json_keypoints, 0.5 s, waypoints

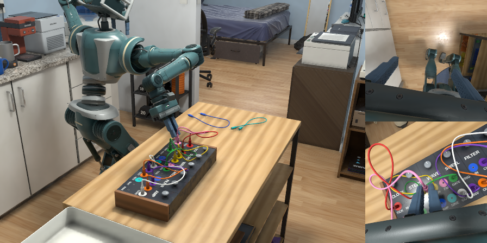R -205 -697 969, 4 -52 -85, -100 -3 -2, 11. L 331 252 1141, 0 0 -100, 0 -100 0, 110. Base. Camera -1189 -1627 1621, 68 61 -41, 67 -74 1
{"right": {"points": [-209.1, -634.9, 1071.3, -189.5, -697.0, 969.3, -220.1, -697.9, 968.6]}, "left": {"points": [331.0, 252.2, 1260.8, 331.1, 187.1, 1140.8, 330.9, 317.1, 1140.7]}, "base": [0.0, 0.0, 0.000]}

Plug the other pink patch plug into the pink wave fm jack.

{"right": {"points": [-275.6, -621.6, 1016.9, -240.6, -695.4, 928.4, -259.6, -701.5, 928.2]}, "left": {"points": [330.6, 251.8, 1261.5, 330.7, 186.8, 1141.6, 330.6, 316.8, 1141.5]}, "base": [-0.4, 0.2, 0.000]}
